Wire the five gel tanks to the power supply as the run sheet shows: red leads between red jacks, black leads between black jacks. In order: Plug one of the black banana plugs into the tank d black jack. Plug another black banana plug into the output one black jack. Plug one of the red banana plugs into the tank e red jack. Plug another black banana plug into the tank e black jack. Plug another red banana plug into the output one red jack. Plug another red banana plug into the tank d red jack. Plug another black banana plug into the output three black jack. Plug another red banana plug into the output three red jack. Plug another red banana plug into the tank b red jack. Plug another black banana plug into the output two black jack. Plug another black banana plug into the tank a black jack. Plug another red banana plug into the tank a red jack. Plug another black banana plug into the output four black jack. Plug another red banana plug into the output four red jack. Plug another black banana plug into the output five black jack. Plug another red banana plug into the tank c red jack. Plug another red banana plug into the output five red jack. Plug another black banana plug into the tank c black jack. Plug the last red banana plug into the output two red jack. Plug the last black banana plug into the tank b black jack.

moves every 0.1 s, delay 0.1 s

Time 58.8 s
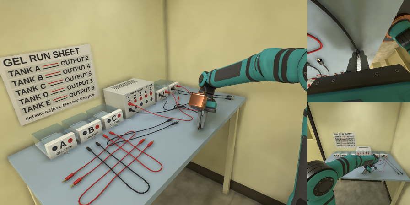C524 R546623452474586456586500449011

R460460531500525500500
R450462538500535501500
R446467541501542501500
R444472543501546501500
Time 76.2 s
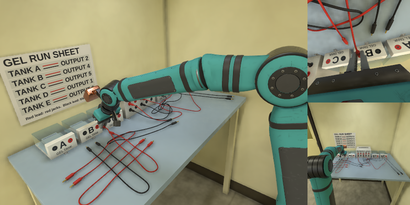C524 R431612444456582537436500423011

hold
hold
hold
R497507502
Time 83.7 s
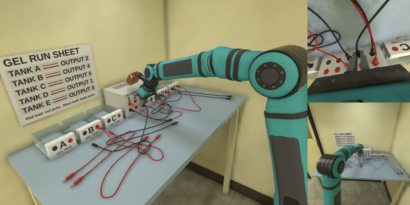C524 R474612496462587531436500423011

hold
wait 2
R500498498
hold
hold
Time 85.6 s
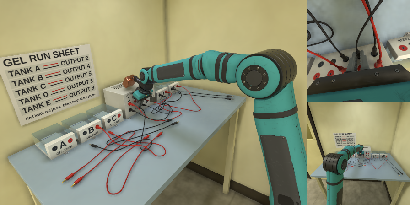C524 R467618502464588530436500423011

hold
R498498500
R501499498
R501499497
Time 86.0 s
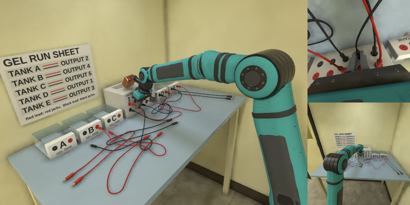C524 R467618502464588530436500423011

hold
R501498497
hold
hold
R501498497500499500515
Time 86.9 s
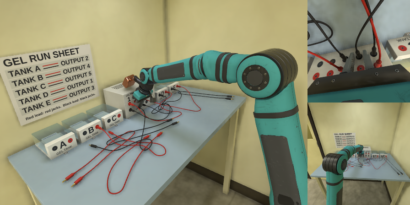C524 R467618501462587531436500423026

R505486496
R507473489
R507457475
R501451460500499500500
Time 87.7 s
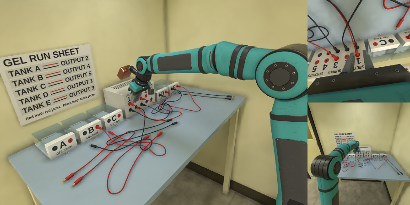C524 R463599478461587530439501421026

R459495426500495500500
R457500427500495501500
R456504427500495501500
R455509428499495501500
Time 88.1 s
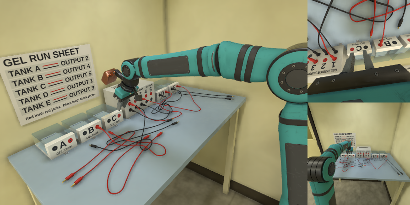C524 R448598455459587529443501418026

R455515430499495500500
R454522433499495501500
R455533439500495501500
R460540449500495501500
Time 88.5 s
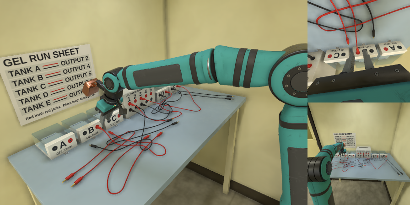C524 R433605433458587526448501415026

R470541466
R481535482
R490530494
R494526500
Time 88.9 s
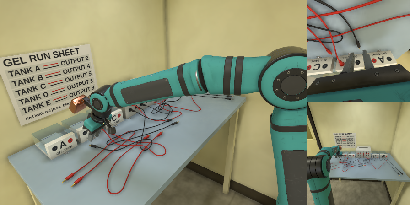C524 R424619424457587525450501413026

R496523501500499500500
R497520501
R499515501
R499510501
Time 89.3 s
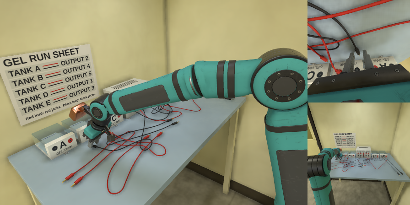C524 R423626425457587525451501413026

hold
hold
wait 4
R501499501
hold
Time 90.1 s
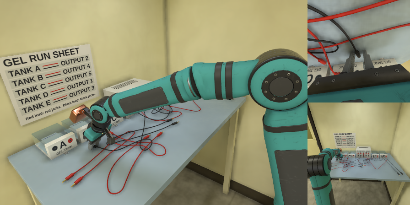C524 R423627425457587525451501413026

hold
hold
R501498500500500500474
hold
hold
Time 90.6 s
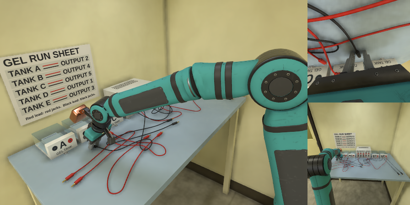C524 R423627425457587525451501413011

hold
hold
R501493499
R501484499
R498470496500500501500
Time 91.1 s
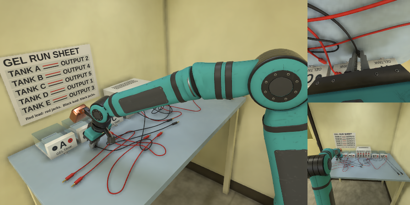C524 R423625425457587525451501413011

R493459490500501501500
R484459479501503502500
R473466467501506502500
R465477459502507503500
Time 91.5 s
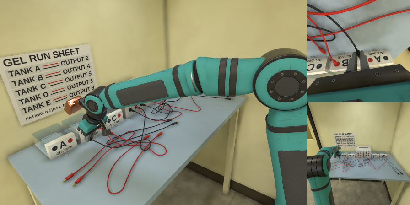C524 R419613419456586527448500414011

R459484456502508503500
R458492459502508504500
R459499466502508504500
R466504477502507503500
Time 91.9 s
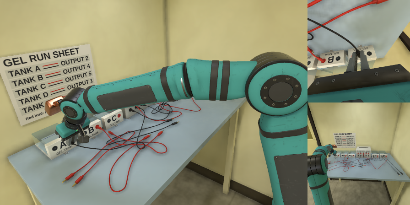C524 R405610406456584533440500420011

R475508489501505503500
R486506497501504502500
hold
R499500500
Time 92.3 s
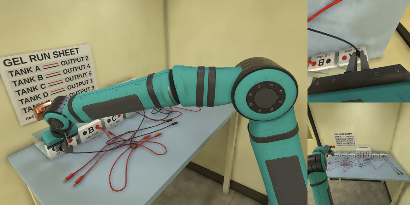C524 R398612404456582537436500423011

hold
hold
hold
R497507503499500500500
R494514506499500499500
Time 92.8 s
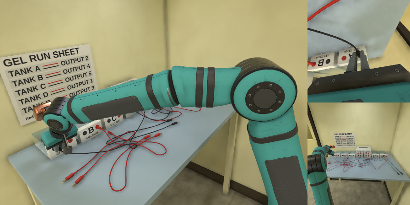C524 R398613404456582537436500423011

R492516508
R492511508
R493504508
R492500508
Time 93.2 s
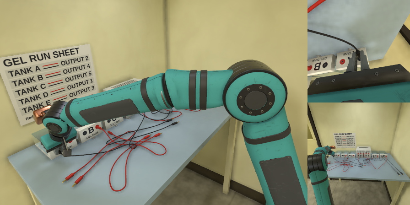C524 R395617406457583536436500423011

R490499509
R489499510
R489499509
R491499508
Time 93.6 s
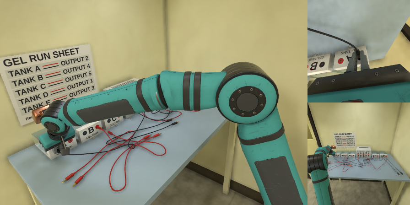C524 R392618409458583536436501423011

R493499506
hold
hold
R499499501
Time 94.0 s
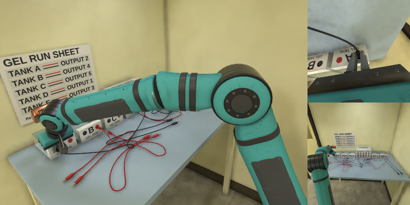C524 R391618409458584536436501423011

R502499499
R502499498
hold
hold
R502498499500500500514
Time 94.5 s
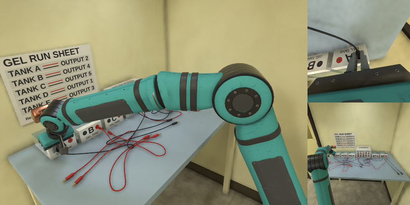C524 R391618409457583536436500423011

hold
R502498500
hold
hold
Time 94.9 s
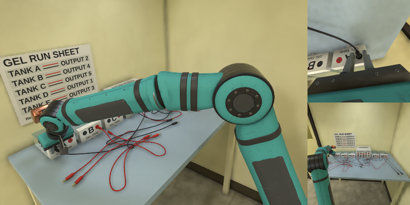C524 R391618409457583536436501423025

R503494499
R505488497
R509479494500497500500
R513474491499494500500
R518476486499486500500
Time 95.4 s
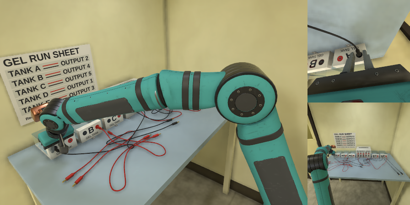C524 R393613407456583535438500421025

R523483481499477500500
R527490478499467499500
R528494477499461499500
R529498477499457499500
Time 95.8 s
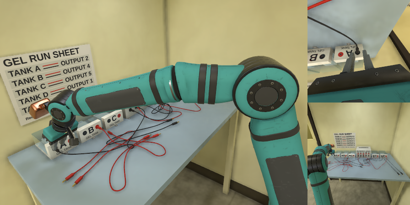C524 R401609401449584519466500406025

R529499477499455499500
R529501476499454499500
R528501475500453499500
R528503474500453498500
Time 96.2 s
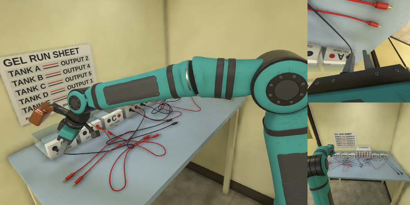C524 R410609393448585492517501401025

R528505475500453498500
R528507475499453498500
R527509475499453498500
R526512476500455498500
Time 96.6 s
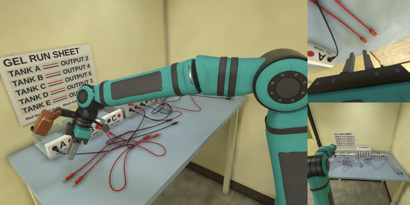C524 R418611385458586470560501420025

R523515477500458498500
R518516482500466499500
R511515488500474499500
R505518492500484499500
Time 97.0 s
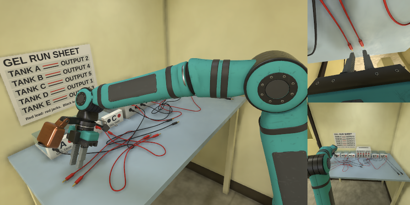C524 R425616378476586456589501454025

R502520494
R500522495
R500520496
R500516497
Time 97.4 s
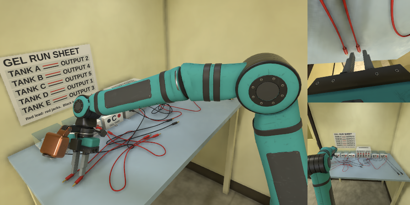C524 R425623376481587454593500463025

R500512497
hold
hold
hold
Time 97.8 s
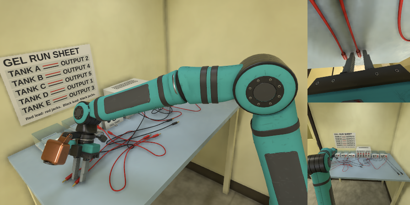C524 R425627376481587454593500463025

hold
R501499500500500500475
hold
hold
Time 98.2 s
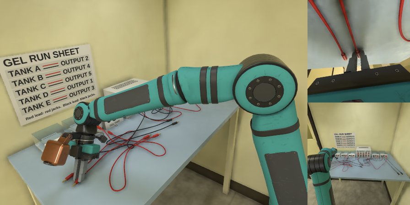C524 R425627376482587454593500463011

hold
R501496500
R501491500500502500500
R500483504500506500500
R498475511500514500500
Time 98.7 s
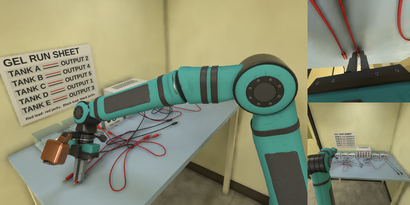C524 R425625376481587454592500461011

R495471519500523500500
R492472527500533500500
R490475532500541501500
R489479535501545501500
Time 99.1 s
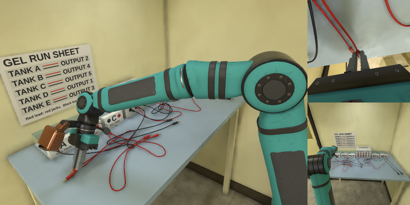C524 R422616385465587464570499429011

R489483537501547501500
R488485538501548501500
R487487538501548501500
R486489538501549501500
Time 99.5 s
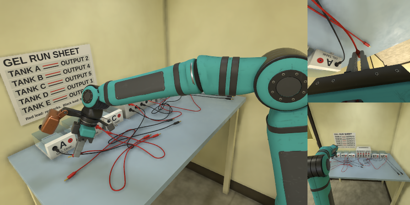C524 R418611398452587488523499403011

R486491538501548501500
R485494539501548501500
R485497537502547501500
R484501534502546500500
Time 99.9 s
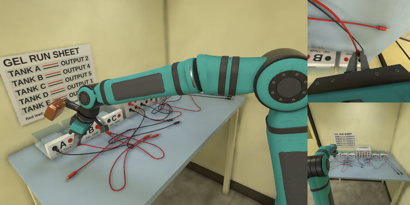C524 R413610409452587511475499403011

R486504527502540500500
R489505519501531500500
R493505511501521500500
R497502506501512500500
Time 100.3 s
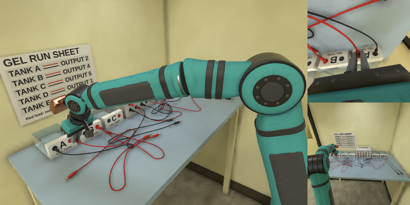C524 R409612416461587530439500421011

hold
hold
hold
hold
R497508502
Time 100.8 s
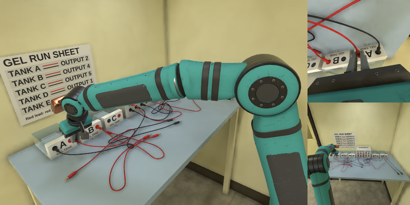C524 R409612417462587532436500423011

R494515505500500501500
R492517506
R492511507
R492504507
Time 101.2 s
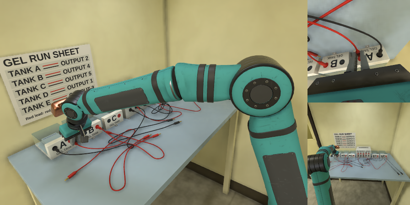C524 R406617419461586532436500423011

R492500508
R490500509
R490499509
R489499508
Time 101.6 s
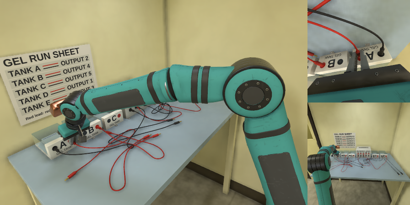C524 R403617421462587532436500423011

R491498507
R493499506
hold
hold
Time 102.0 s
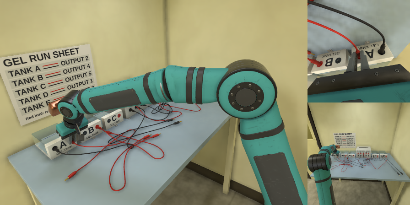C524 R402617422462587532436500423011

R499499500
R501499499
R502499498
hold
hold
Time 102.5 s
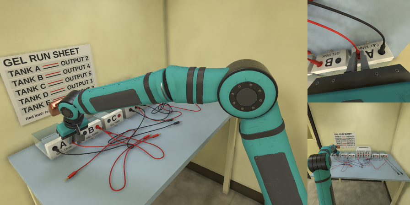C524 R402618422461586532436500423011

hold
R501498499500500500514
hold
hold
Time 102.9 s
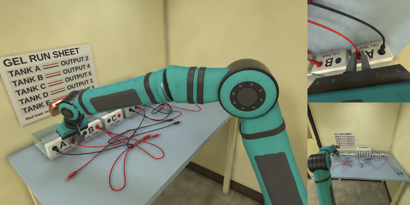C524 R402617422461586532436500423025

hold
R503493499
R507484496
R517470495500502500500
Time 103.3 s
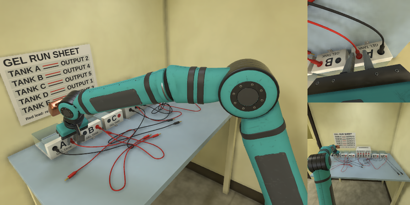C524 R403615421461586532436500423025

R531456496500506500500
R546452504499513499500
R558459515498521499500
R565470525498529498500
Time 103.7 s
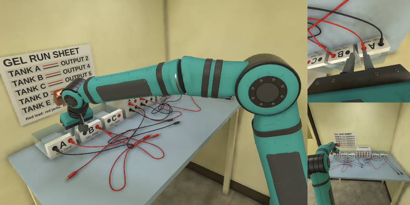C524 R418601423467587537425499434025

R569480531498534498500
R571486534498537498500
R572491537498539498500
R572494538497540498500
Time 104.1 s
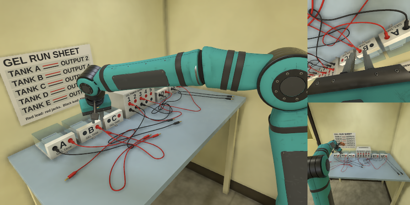C524 R438597433483588544406499465025

R571499539497540498500
R571502540497540499500
R570504540497539499500
R570506540497539499500
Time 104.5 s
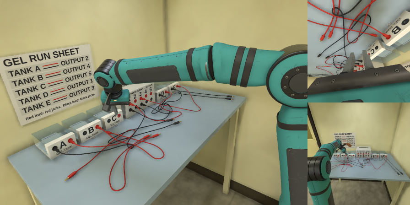C524 R461597446503590543400499510025

R570509540497539499500
R569512540497540500500
R569515540497540500500
R568519540498540501500
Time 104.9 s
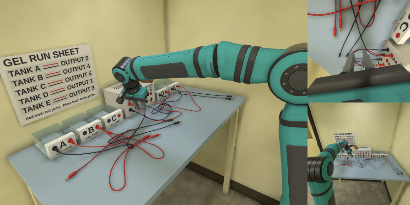C524 R486601460521592532418499557025

R566524540498539501500
R561530536498537501500
R553534531498533501500
R540534523499527500500
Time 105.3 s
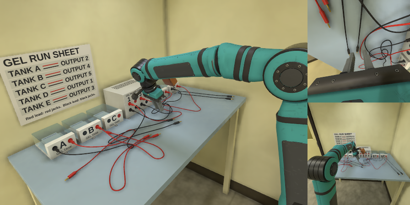C524 R504610471529593521444499583025

R527529515499520500500
R515521507500513500500
R507511502500507500500
R503504500
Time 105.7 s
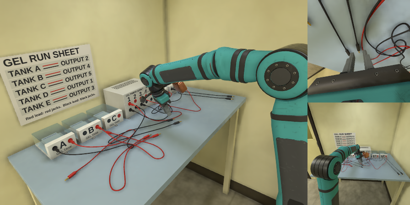C524 R511618475532594514461500592025

hold
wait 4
R500498498
hold
hold
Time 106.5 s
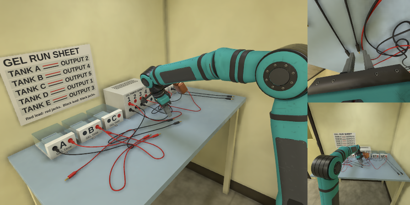C524 R511618475533594514461500592025

R500499498
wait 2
R502506498500501500495
R504513498500502500500
R505519499
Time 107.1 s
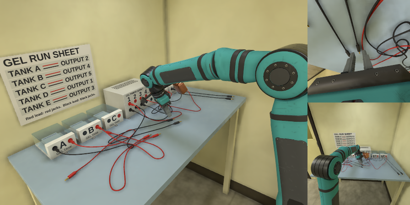C524 R511620475533594514461500592020

R505519499500502500500
R504515500
R503511499
hold
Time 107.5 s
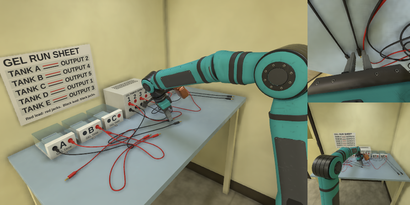C524 R513626475533594513463500593020

hold
hold
R500500499500500500480
R500498499
